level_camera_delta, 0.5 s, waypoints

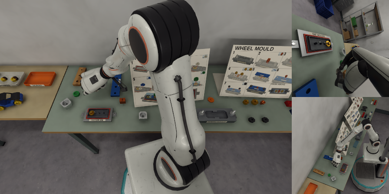R -296 680 505, -26 85 46, -86 2 -51, 0, tips 25 51 155, 26 79 157, 9 64 90, -14 59 80, -31 59 72. Camera 1523, 0 83 55, 100 0 0

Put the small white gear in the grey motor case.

R505458426501457498500t501507497i501494496m500500500r499502499l501500500
